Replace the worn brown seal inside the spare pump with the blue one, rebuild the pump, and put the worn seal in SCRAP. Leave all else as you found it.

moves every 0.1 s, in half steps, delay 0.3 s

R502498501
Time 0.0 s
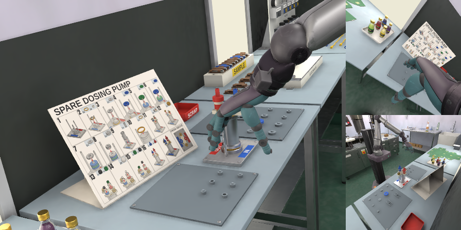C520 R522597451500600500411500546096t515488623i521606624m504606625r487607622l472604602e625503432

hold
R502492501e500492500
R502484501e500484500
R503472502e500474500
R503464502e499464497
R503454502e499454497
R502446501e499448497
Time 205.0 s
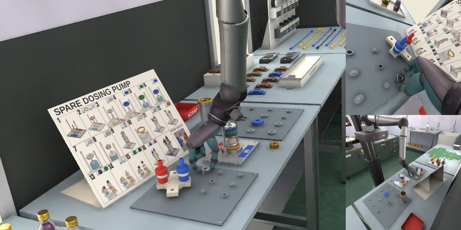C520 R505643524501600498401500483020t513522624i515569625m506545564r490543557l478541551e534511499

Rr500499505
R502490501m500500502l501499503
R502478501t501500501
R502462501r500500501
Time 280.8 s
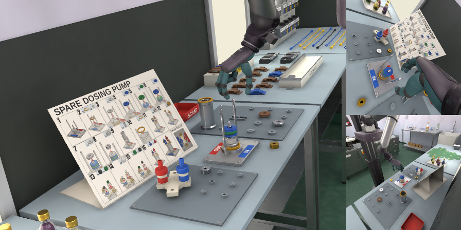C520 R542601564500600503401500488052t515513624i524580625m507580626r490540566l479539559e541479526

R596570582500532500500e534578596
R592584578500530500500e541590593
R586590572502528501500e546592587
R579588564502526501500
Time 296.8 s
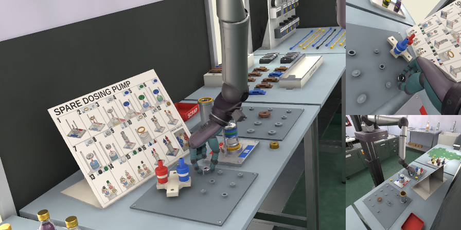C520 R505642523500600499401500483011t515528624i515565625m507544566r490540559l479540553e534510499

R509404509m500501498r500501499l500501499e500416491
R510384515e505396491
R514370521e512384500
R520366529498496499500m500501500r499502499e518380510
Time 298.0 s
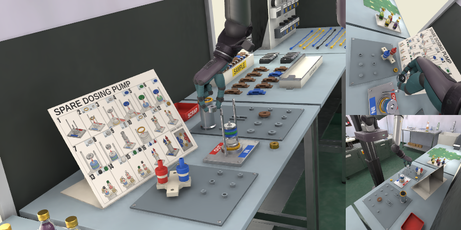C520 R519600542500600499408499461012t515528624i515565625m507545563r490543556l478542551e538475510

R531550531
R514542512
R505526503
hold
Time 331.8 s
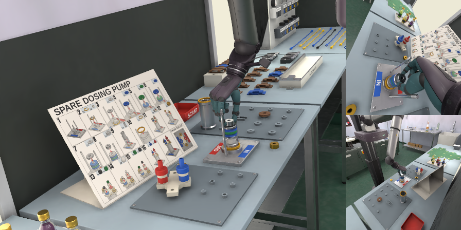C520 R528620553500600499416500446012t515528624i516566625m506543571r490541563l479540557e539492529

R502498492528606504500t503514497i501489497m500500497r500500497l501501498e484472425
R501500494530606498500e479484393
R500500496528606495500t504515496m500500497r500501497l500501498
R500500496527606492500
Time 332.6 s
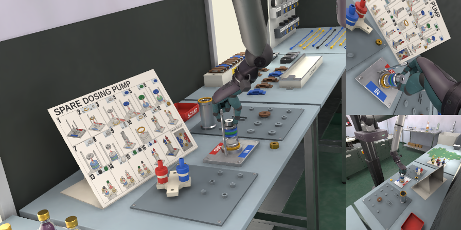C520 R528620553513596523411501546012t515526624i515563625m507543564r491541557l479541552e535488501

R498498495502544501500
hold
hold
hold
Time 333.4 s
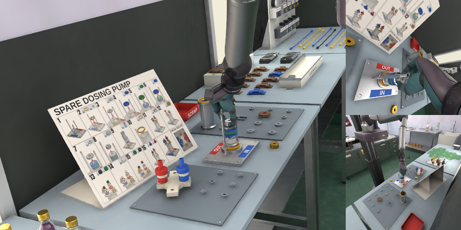C520 R528620553525595518443500582012t515528624i515565625m507544563r490542556l478542551e539498472

R508498502496444503500t500498500i500502500
R508498502493420505500t499497500i500502500e479442668
R507498499487404507500t499498500
R505498496481398510500
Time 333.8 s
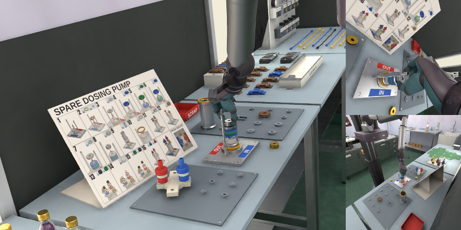C520 R529620553523595521432500574014t516526624i515566625m507544563r490542556l478542551e536493482

R504498493474396511500i500502500m500499504r500500503l500498503
R505498496468396508500t500499500m500499507r500499504e525492664
R505498498466396504500i500502500m500499507r500497505l501498506e525506630
R506496501466392500500t500504500i500496500m500500507r500499507l501499507e524518602
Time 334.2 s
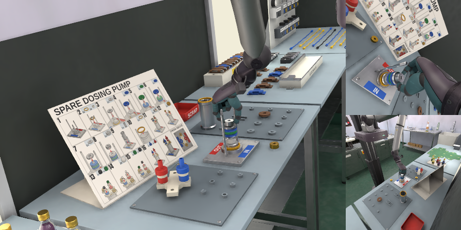C520 R528620554508597523404501529017t515525624i515568625m507544564r490542557l478541551e535488509

R510498503467386493500t500500501
R511498504474400490500
R512498502482432490500t500504499r500500501
R513498500491466495500t500511498i501493499m500500498r500500499l500500498
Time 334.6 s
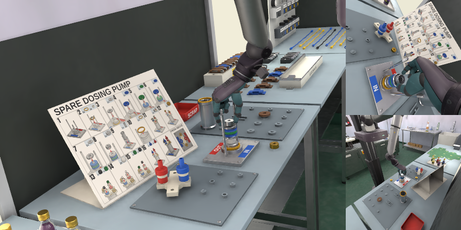C520 R527620553498600507405500470017t516522625i515567625m507543573r490540565l479539559e539489527

R510498499498496499500t501515497i502488497m500500497r500500497
R506500497505528503500t501514497i502486496m500500497l501500497e498492492
R503500495514566508500i502484495m500500497r500500497
R502500492523592508500t501513496m500500497r500500497l501501497
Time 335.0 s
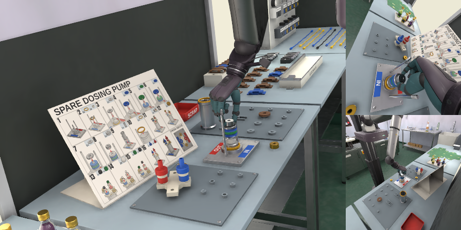C520 R528620553500600499417500445012t515527624i515566625m507543573r490540565l479539559e540491531

R502500492527606505500t502514496i502486496m500500497
R502500492530608500500t503515496m500500497r500500497l500500498
R500500496530606496500i502489496m500500497l500500498e473498362
R499500497529606493500m500500497r500501497l500500498
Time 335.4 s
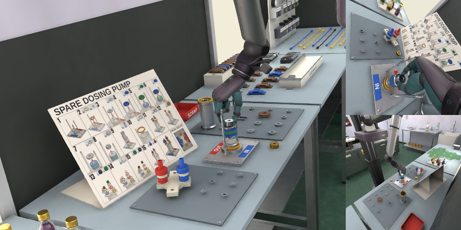C520 R528620552498600509401500483012t514526624i515563625m507543568r490540561l479540555e539488526

R501500498525606491500e485520310
R502500501518610492500t503516496i501489497m500501498r500501498l500501498e501542284
R502500501513606493500
R501500498508584498500
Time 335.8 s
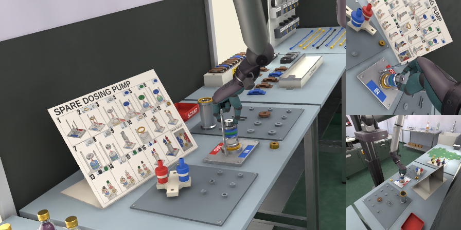C520 R528620553509597521406501533012t515526624i516563625m507543565r490541558l479540553e536487511

R502500496504552500500t500511498i501492498r500501500
R504500497501514503500t500503499i501497499r500501500
R507498499499480502500t500498500i500500499r500500501l500500501
R508498502496444503500t500495500i500502500r500499500
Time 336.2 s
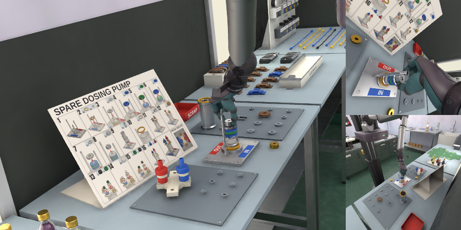C520 R528620553524595519438500578012t516528624i515564625m507544564r490542557l478541551e538496475

R508498502493416505500t500496500
R505498498486398508500i500501500
R501498494478390511500i500502500m500499503r500499502l500500501e503476686
R502496492471390512500t499500500i500502500m499500506r500499504l500500503
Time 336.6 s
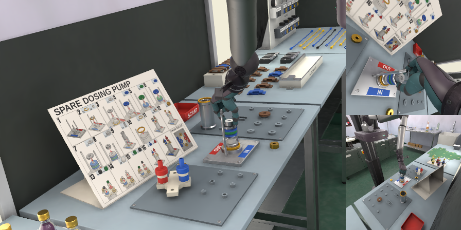C520 R529620554520595523423501564017t516524624i515567625m507544563r490541557l478541552e535491489

R504496493466390509500i500502500m499500506l501498505e520500647
R506496497464390503500t499505500i500496500m499500508r500500507l501498506e522514619
R505498498465384497500i500496500
R509498500468386492500t500499500i500496500e515534568
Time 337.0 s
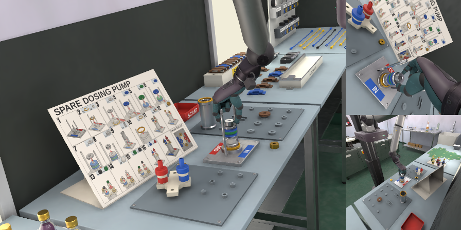C520 R528620554503598518400501509019t515523624i515569625m506544569r490540560l478540555e536488516

R511498501477414492500t500503499m500500501e509528542
R512498500486448492500t500508498i501495498m500500498r500500498l500500499e504518518
R511498497495482497500t501514497i502489497m500500497r500500497l501500497e500508504
R507498495500510500500t501514497i502487496m500500497
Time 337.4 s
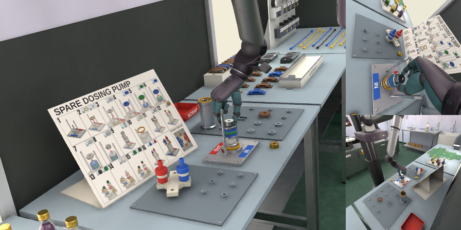C520 R528620553499600502412500452015t515524624i515566625m506543574r490540566l479539559e539492527

R504498493509546505500t501512497m500500497r500500497l501501497
R502498492519580508500m500500497r500500497
R502498492526600507500t503511497m500500497l500500498
R500498491529608505500m500500497r500500497l500500498
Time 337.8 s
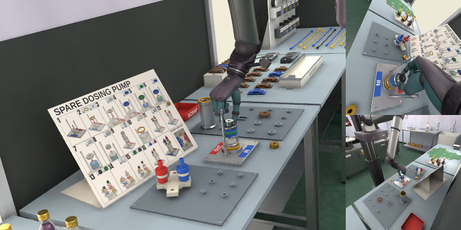C520 R528620553500600501413500451011t514528624i516565625m506543571r491540562l479539556e539492528

R500498491530608500500t504513497i501489497m500500497l500500498
R499500493528606495500
R500500496526606494500i501491498m500500497r499501498l500501498
R499500497521606491500e495518317
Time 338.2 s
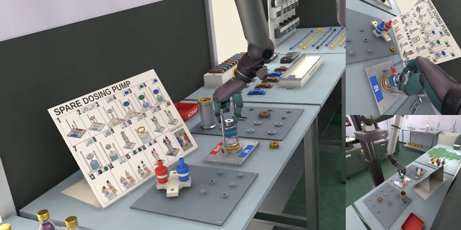C520 R528620553501599516400500505012t514526624i516563624m506544567r491540559l479540553e537488518

R501500498515606492500
R501500498509594496500t502515497m500501499r500501499l500501499
R500498496504570497500
R500500496502538501500t500508498i500494498
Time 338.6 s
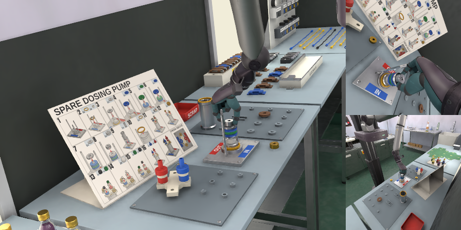C520 R528620553515596523415501553012t516526624i516563625m506544564r490541557l479541552e535488500

R502500496499502502500t500499500i500499500m500499501r500499500l500499501
R506500501499468502500t501497500i501501500r500499501e487468566
R508498502496436503500t501496500i501501500
R507498499493412505500
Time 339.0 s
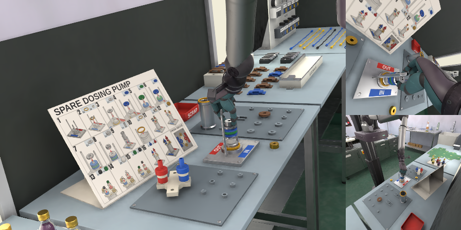C520 R528620553524595519439500579013t516527624i515566625m506544563r490541556l478541551e537496477

R505498496485400510500
R504498493477396513500t499500500i499502500m500500504r500500502l501500502
R504498493469394511500i499503500m500500506r500501505l500500502e520488673
R505496496467394507500i499503500m500500506r500500505l501499505e524500643
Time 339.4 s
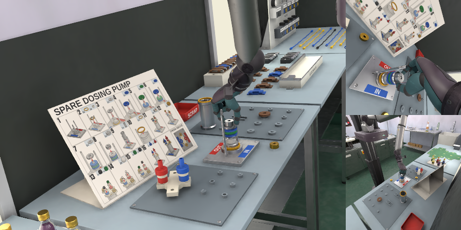C520 R529620554515596525413501549017t517523624i516566625m506543564r490540557l478540552e535489499

R505496498465394501500t499504500i499496500m500500507r500500506l501499506e525510614
R506496501468388496500
R508498502470388493500t499500500i500498500r500500503e516530566
R511498501478414490500t500504499i501498499m500501500r500500501e508532536
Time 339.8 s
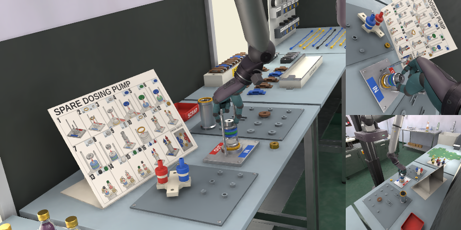C520 R528620553499599513400500493017t516524624i515569625m506543572r490540563l479539557e538488522

Rt500510498i501493498m500500497r500500498l500500498e504518518
R510498499495484497500t501516496i502487496r500500497
R509498496500510500500t500511498i501489497m500500497r500500497l500500497
R506498494509546505500t501510498i502488497m500500497r500500497e499482490
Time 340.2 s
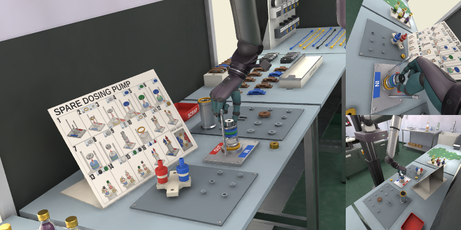C520 R528620553499600501414500448014t515525624i515566625m506543574r490540566l479539559e539491529

R502498492519580508500t502511497i502486496m500500497r500500497l501501498e496470477
R502498492526600507500t503512497m500500497r500500497l501501498e490468456
R502500492529606505500m500500497r500500497l500501498
R502500492530608498500t504514497i502489497m500500497l500500498e474490381
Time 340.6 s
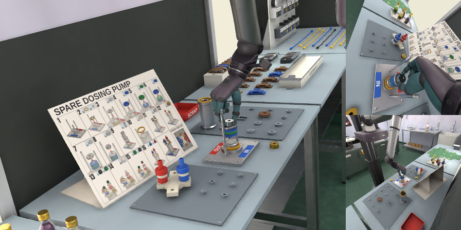C520 R528620553498600503407500462012t514527624i516565625m506543569r490540561l479540556e539490529

R501500494528606495500m500500497r500501497l500500498e473502342
R500500496527606492500
R500500496521608491500m500501498l500501498e494528294
R501500498515612492500
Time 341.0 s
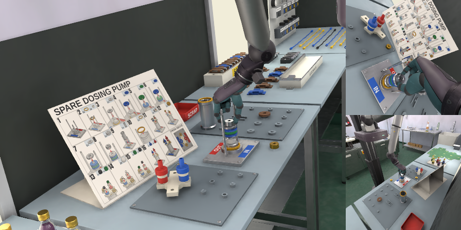C520 R528620553504598519402501519012t514526624i516564625m507543565r491541558l479540553e536487514

R499500497509596496500m500501498r499501499
R497500494504570500500
R497498494502542501500
hold
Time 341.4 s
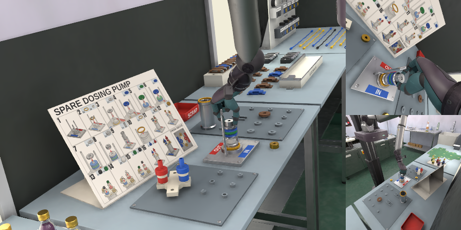C520 R529620554522595521429501570012t516527624i516564625m507545563r490542557l479541551e536493484

hold
hold
hold
hold
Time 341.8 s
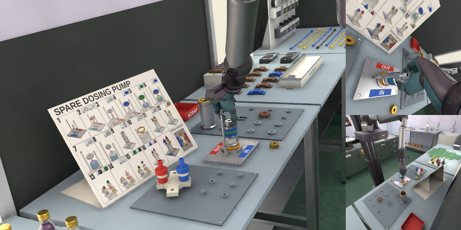C520 R529620553525595518443500582012t514528624i516564625m507545562r490542556l478541551e539499472

R502500496499486502500t503509498i500492498r500501500
R504500497499468502500t501503499i500498499r500501500
R504498500495440504500t500498500i500501500r500499500e473438633
R506498501493416505500t500496500i501503500r500499500
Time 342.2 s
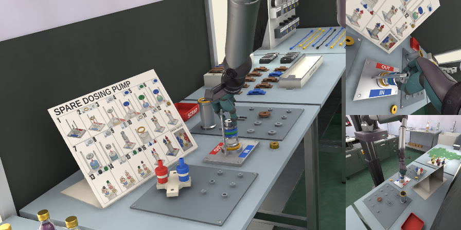C520 R528620553525595518442500581012t514528624i516565625m507545562r490542556l478541551e539499472

R505498498486400508500
R505498496478392511500
R506498494471390511500i500501500m500499503r500499502l500499501e512484682
R506496497467390507500i499501500m500499507l501497503e521500657
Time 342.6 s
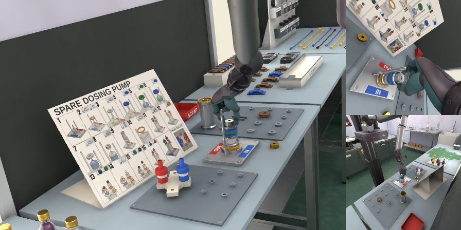C520 R529620554516596525415501553017t514524624i516568625m507545562r490542556l478541551e535490494

R507498499464390503500t501504500i499496500m500499511r500499509l501498508e522512626
R508498502465388497500t501500500
R510498503468386492500t500502500i500499500e514536567
R511498504478412490500t500506499i501497499m500500501r500500501l500501501
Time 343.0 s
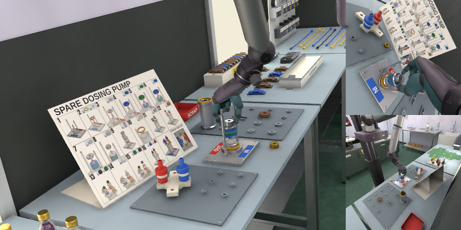C520 R527620553499599514400500495018t515523624i515568625m507543569r490540560l479539555e537489519

R512498502486446492500t500512498i501493498m500500497r500500497l500500498
R510500499496480495500t501514497i502489497
R508498498500506500500m500500497r500500497l501500497
R505498496509544505500t501512497i502486496m500500497r500500497
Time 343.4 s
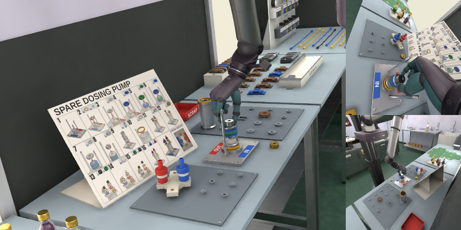C520 R528620553500600499416500446013t516526624i516565625m507543573r490540565l479539559e538494528

R504500493519578508500m500500497l501501498
R502500492526600507500m500500497r500500497l500500498
R502500492530608503500t503513497m500500497l500500498
R501500494530608498500t504514497i501489497m500500497r500501497l500500498
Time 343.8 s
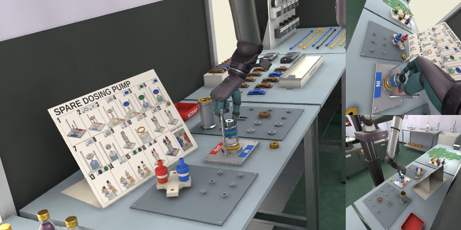C520 R528620553499600501411499455011t514528624i516565625m507543569r490540561l479539556e539493528

R500500496530606496500
R502500496527606492500t504515496i501490497m500501498l500501498
R501500498521608491500e494518315
R502500501515610492500t503516496m500501498r499501499
